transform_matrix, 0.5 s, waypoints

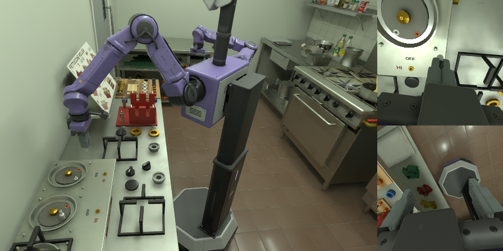R 386 -350 248, 0 0 -100, -87 -50 -1, 94. L 304 565 159, 0 -1 -100, 62 -79 1, 5. Base. Camera -416 963 771, 44 -71 -55, -82 -57 9
right matrix: 0.499 -0.866 0.003 0.386 -0.866 -0.499 0.005 -0.350 -0.003 -0.005 -1.000 0.248; gripper: 0.094
left matrix: 0.786 0.618 0.001 0.304 0.618 -0.786 -0.006 0.565 -0.003 0.006 -1.000 0.159; gripper: 0.005
base: 0.000 0.000 0.000

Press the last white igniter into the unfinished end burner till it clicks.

right matrix: 0.499 -0.866 0.003 0.386 -0.866 -0.499 0.004 -0.350 -0.002 -0.005 -1.000 0.247
left matrix: 0.536 0.844 0.000 0.260 0.844 -0.536 0.003 0.646 0.002 -0.001 -1.000 0.137; gripper: 0.000
